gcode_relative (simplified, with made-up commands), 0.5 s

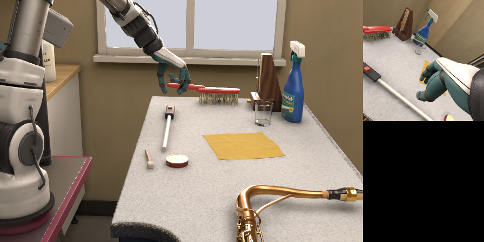R 606 370 1044, 0 0 -100, 99 12 0, 30, tips 15 24 125, 24 69 126, 6 69 125, -10 40 66. Camera 663 -1022 1416, -2 95 -32, 100 3 2

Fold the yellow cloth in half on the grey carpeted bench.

G91 G1 X79.3 Y-17.0 Z-34.8 A-0.4 B0.1 C4.2 S14.3
M100 (thumb) 0.3 12.8 -3.1
M100 (index) -0.3 -5.7 -2.1
M100 (middle) 0.0 -6.8 -2.0
M100 (ring) 0.0 0.5 -2.4
